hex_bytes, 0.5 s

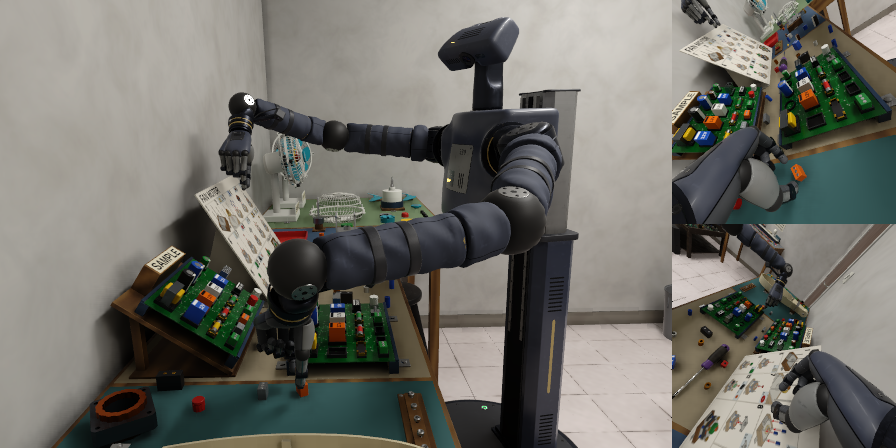R -235 138 1143, 0 100 0, -2 0 -100, 8, tips 15 31 124, 15 63 126, 7 44 74, -10 40 66, -21 39 59. L -71 362 621, 0 100 0, 32 0 -95, 16, tips 15 -25 125, 15 -69 126, 7 -44 74, -10 -40 66, -21 -39 59. Base. Camera 401, -1 21 98, 100 3 0

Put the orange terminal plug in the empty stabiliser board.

800800800800800800EB68008008008008008008008008008008008008008008008547F78BE80180C6D3E6E8037B37FF80683E801800800800800800800800800800800800800
